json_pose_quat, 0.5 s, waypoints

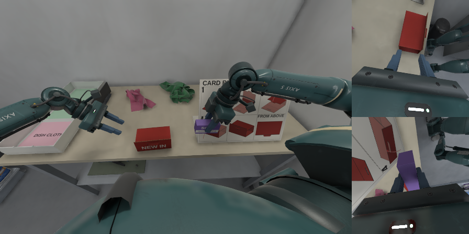R 342 -243 159, 8 24 -97, -95 31 0, 32. L 479 88 131, -15 -65 -74, -97 24 0, 46. Base. Head -20 46. Camera 105 -28 509, 66 -24 -72, -34 -94 0
{"right": {"position": [0.342, -0.243, 0.159], "rotation": [0.105, -0.581, 0.804, 0.075], "gripper": 0.032}, "left": {"position": [0.479, 0.088, 0.131], "rotation": [0.280, 0.577, -0.735, 0.223], "gripper": 0.046}, "base": [0.000, 0.000, 0.000], "head": [-0.348, 0.798]}

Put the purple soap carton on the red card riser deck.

{"right": {"position": [0.425, -0.087, 0.130], "rotation": [0.104, -0.609, 0.782, 0.081], "gripper": 0.029}, "left": {"position": [0.478, 0.088, 0.131], "rotation": [0.281, 0.577, -0.734, 0.222]}}
